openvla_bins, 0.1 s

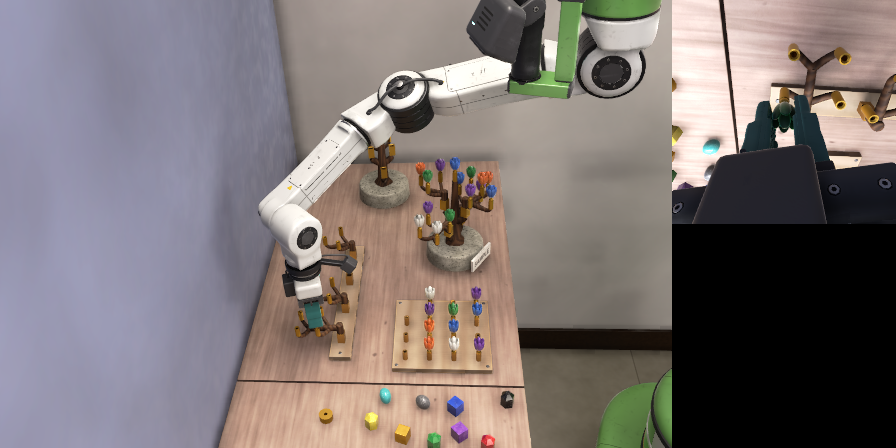R -44 188 1487, 13 79 60, -14 -58 80, 20. Base. Camera 1149, -10 -79 -60

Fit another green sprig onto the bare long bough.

128 128 128 128 128 128 0 128 128 128
